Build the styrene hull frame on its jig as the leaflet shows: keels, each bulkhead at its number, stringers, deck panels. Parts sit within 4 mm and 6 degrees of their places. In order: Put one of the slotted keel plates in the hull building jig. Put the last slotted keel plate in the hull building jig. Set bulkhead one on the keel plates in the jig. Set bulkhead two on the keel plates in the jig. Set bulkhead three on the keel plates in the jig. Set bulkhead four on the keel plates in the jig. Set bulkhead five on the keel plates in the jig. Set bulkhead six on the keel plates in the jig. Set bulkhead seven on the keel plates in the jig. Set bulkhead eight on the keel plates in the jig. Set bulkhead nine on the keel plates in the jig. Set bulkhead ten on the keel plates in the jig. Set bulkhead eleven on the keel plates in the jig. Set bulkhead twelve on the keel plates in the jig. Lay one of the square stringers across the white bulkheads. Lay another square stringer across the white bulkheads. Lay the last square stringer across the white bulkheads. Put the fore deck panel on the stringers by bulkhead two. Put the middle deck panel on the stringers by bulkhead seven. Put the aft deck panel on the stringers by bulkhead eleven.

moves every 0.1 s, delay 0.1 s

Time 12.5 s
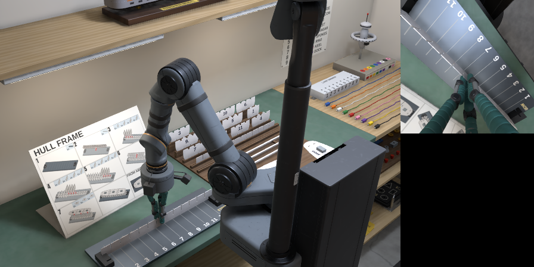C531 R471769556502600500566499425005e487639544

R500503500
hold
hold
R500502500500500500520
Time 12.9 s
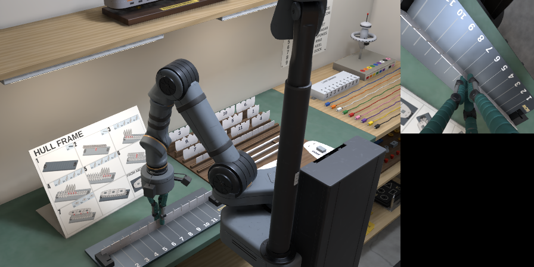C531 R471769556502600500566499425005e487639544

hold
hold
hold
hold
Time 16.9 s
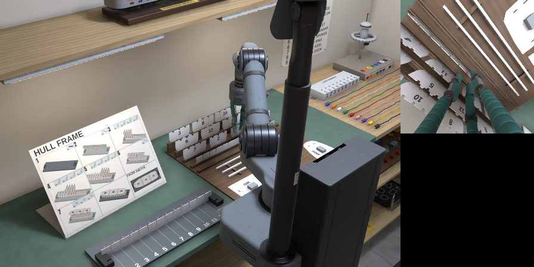C531 R543760680500600500566500425026e543663625

hold
R497507498
R494515496
R493520496
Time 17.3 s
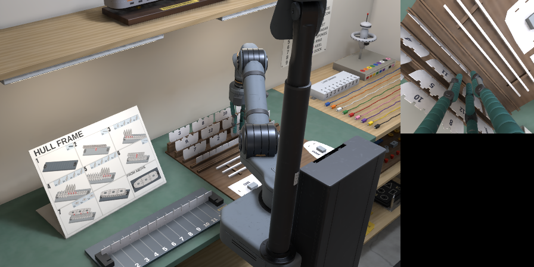C531 R542763679500600500566500425026e542663625

R494520498
R498517499
R500513499
R500507500
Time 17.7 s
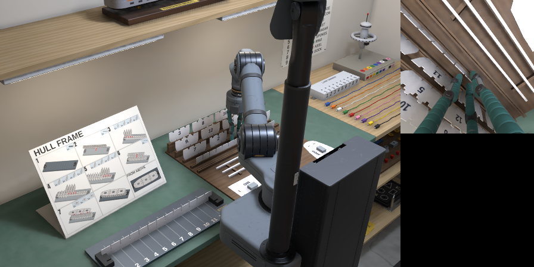C531 R540770678500600500566500425026e541667626

hold
hold
hold
R500500500500500500474
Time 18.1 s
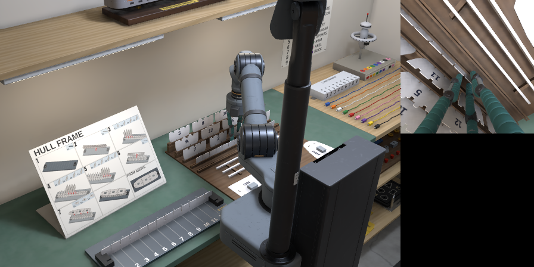C531 R540771678500600500566500425026e541667627

hold
hold
hold
hold
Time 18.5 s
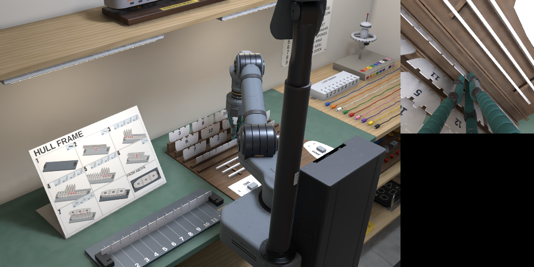C531 R540771678500600500566500425007e541667627

hold
hold
hold
R499498501
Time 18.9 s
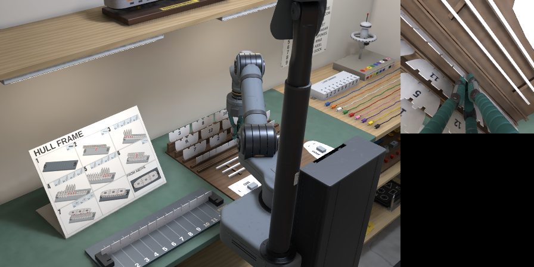C531 R540771678500600500566500425006e541667627

R499491501
R499484501
R497483498
R496486492
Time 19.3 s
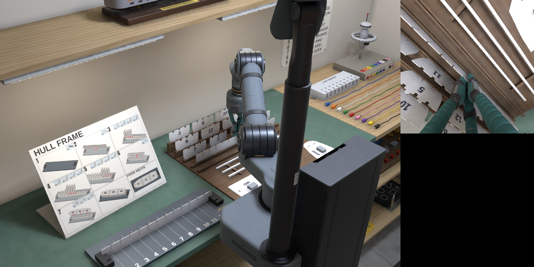C531 R540766678500600500566500425006e541664625

R492490478
R488492466e486478476
R484494456
R481496451
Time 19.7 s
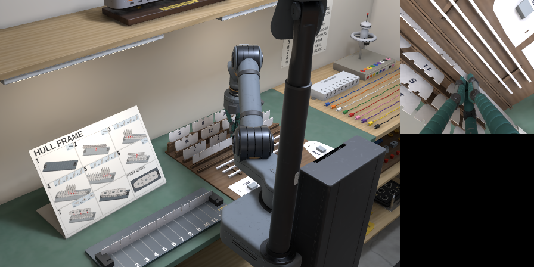C531 R534762662500600501566501425006e536654615

R481497450
R482498450
R482498450
R480498450
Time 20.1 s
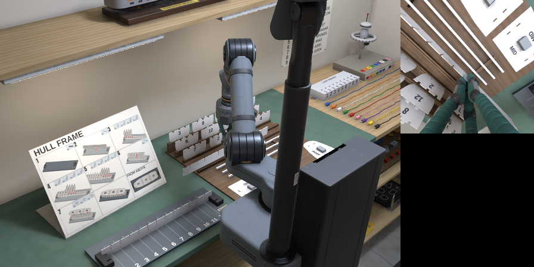C531 R527761643500600501566501425006e529644601

R479497451
R478497451
R478498452
R477498452
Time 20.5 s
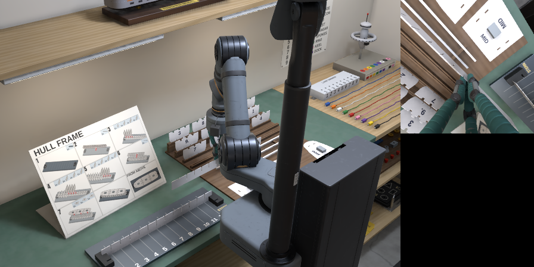C531 R518760622500600501566501425006e523637586

R476497452
R475497453
R475498453
R474498453e483496463
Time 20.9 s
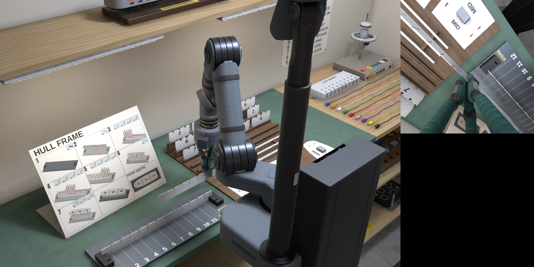C531 R506758598500600501566501425006e515633571

R473498454e483498459
R473497454e484500457
R473498455499500500500e486501457
R472499455e487501460
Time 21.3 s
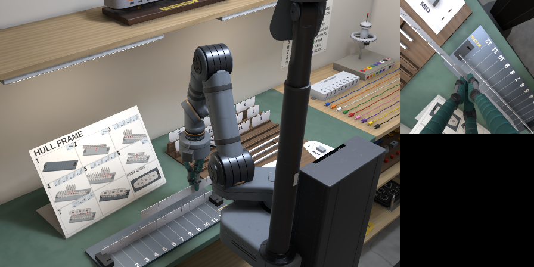C531 R496758581500600500566500425006e509633553

R471500454
R472501455
R474502459
R478502464
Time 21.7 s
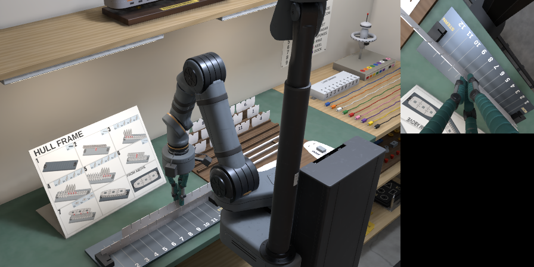C531 R484758562501600501566500425006e503633538

R481503470
R484505476
R489507483
R493507489
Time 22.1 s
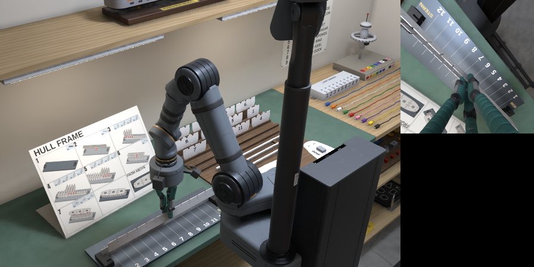C531 R477760550501600500566500425006e499634532

R497504495
hold
hold
hold
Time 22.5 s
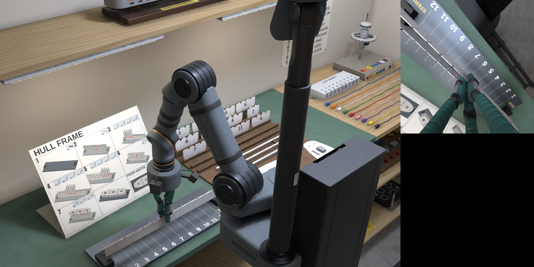C531 R476761550500600500566500425006e498635532

hold
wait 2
R500504500
R501507501499500499500
R501508501
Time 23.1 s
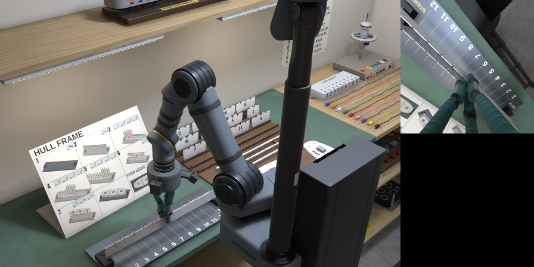C531 R477763550501600500566499425006e497636533

R500506501
R500503500
hold
hold
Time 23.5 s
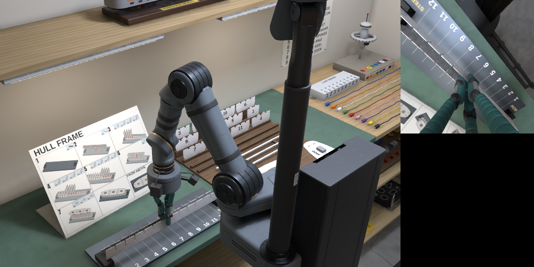C531 R477764550501600499566499425006e496637534

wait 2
R501500499
hold
R500500500
hold
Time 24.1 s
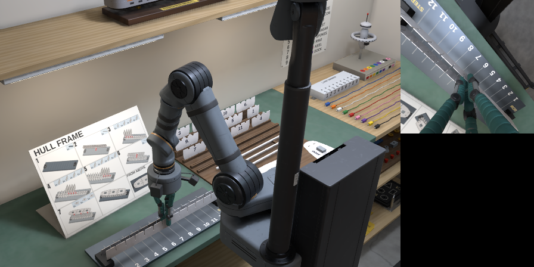C531 R477764550501600499566499425006e496637534

hold
R500502500
R500505500
R500506500
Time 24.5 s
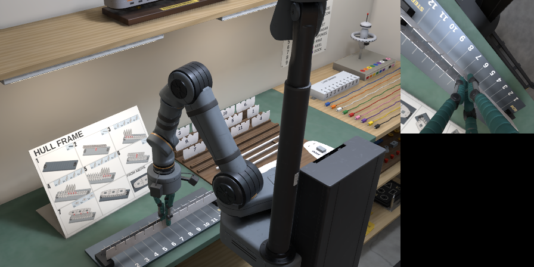C531 R477765550501600499566499425006e495637535

R500506500
R500507500
R500508500
R500507500
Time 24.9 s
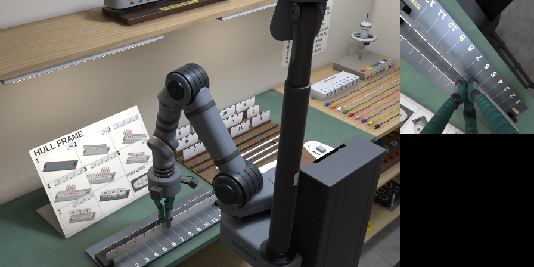C531 R477768550501600499566499425006e493639536

R500506500
hold
hold
R500502500500500500519
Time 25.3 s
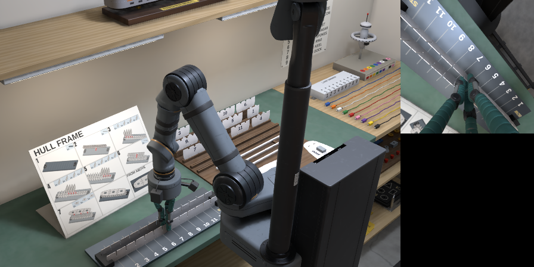C531 R477770550501600499566499425006e492640537

hold
hold
hold
hold
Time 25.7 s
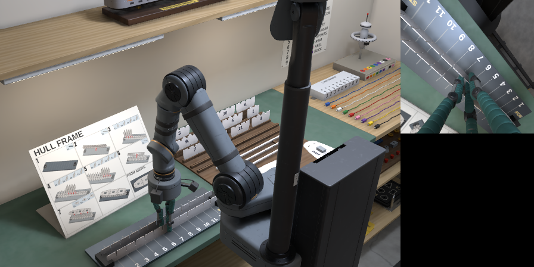C531 R477770550501600499566499425025e492640537

hold
R500498500
R500490500
R500482500
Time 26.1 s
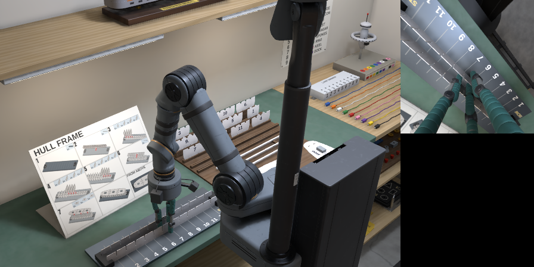C531 R477769550501600499566499425025e493639536

R501479501
R504480506
R511486518
R519491531
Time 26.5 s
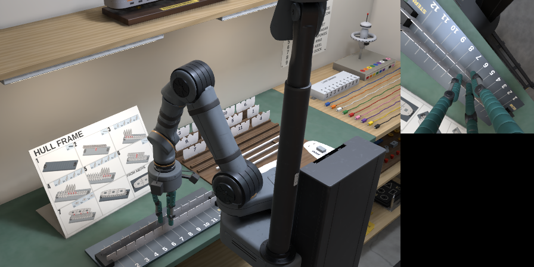C531 R478761552501600500566499425025e500634535

R525495541
R528496546e516499525
R530496547e516500527
R530495547501500499500
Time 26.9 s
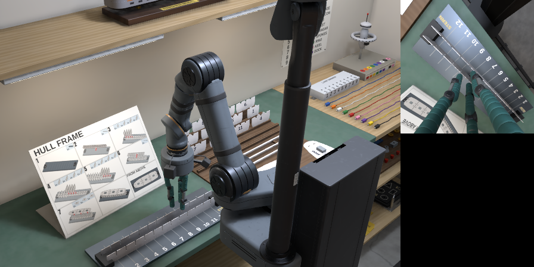C531 R491758572501600499566499425025e506633547

R528496549
R527496550
R525496550
R521496550501500500500
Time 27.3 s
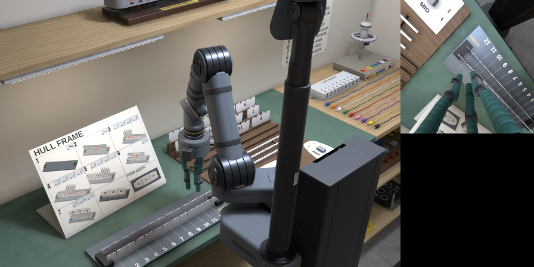C531 R502756593501600499566499425025e512634561

R516496552
R511495553
R506495554
R500496555
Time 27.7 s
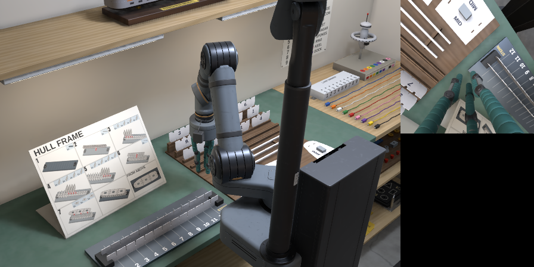C531 R507754617501600499566499425025e515638576

R493496554
R486496553501500501500
R480496551
R476496549
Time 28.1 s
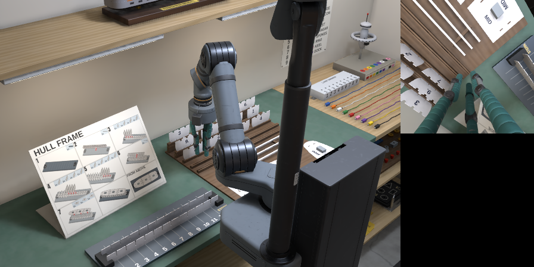C531 R503752637501600499566499425025e514646592

R475496545
R477497540
R480499534
R484501528
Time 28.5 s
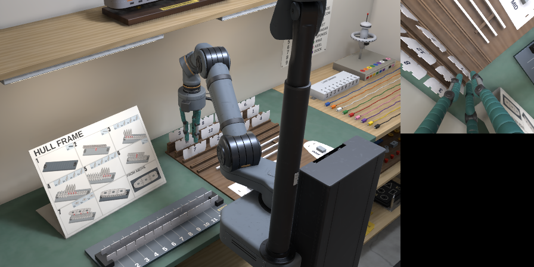C531 R492751657501600499566498425025e510656606

R488504520
R492506512
R496504506
hold
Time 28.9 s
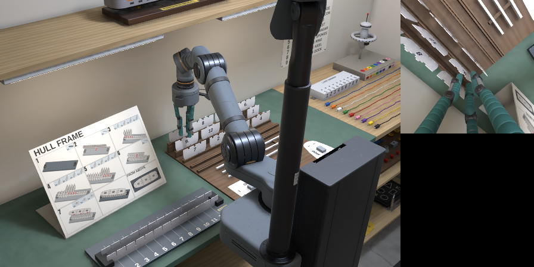C531 R489753663501600499566499425025e509662611

hold
hold
B500498500
B500491500
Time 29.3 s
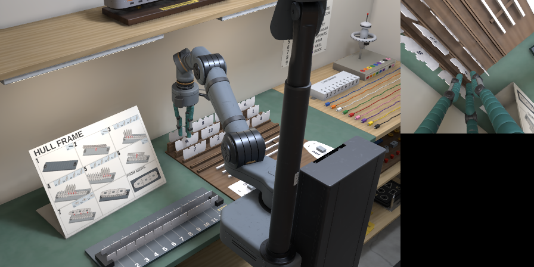C531 R489753663500600500566500425025e509662611

B500481500
B500470500
B500460500
B500452500
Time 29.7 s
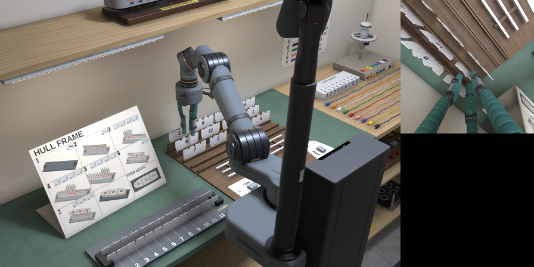C531 R496753669501600500566500425025e518662618

B500445500
B500441499
B500436499
B500433500
